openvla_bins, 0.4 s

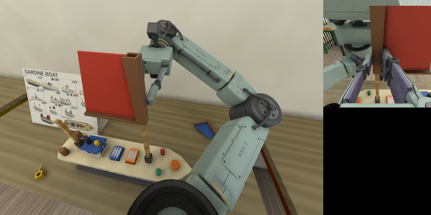R -39 -27 248, -19 83 -52, -98 -14 14, 21. Base. Head 12 44. Camera 1331, 0 -72 -70

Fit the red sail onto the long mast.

129 136 137 128 128 128 0 128 128 128 128 128
